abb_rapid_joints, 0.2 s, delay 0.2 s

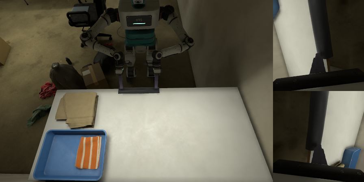R joints 85 38 -95 102 50 -70 -17, 605 -154 862, 59 0 -81, 81 0 59, 0. L joints 67 32 -71 100 -141 82 153, 606 133 863, 59 0 -81, -81 0 -59, 0. Torso joints 308. Base. Camera 1192 35 1869, -48 -5 -88, -2 100 -5
T_ROB_R: MoveAbsJ [85.2,37.6,-95.0,101.6,50.2,-69.5,-17.2], vmax, fine, tool0;
T_ROB_R: g_MoveTo 0.0;
T_ROB_L: MoveAbsJ [66.7,32.0,-70.8,100.0,-140.5,82.5,152.8], vmax, fine, tool0;
T_ROB_L: g_MoveTo 0.0;
Set_torso [308.1];
Set_base [0.0,0.0,0.0];

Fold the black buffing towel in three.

T_ROB_R: MoveAbsJ [84.9,37.3,-95.1,101.3,49.8,-69.2,-17.1], vmax, fine, tool0;
T_ROB_L: MoveAbsJ [66.2,32.0,-71.0,99.8,-141.0,82.0,152.9], vmax, fine, tool0;
T_ROB_L: g_MoveTo 0.4;
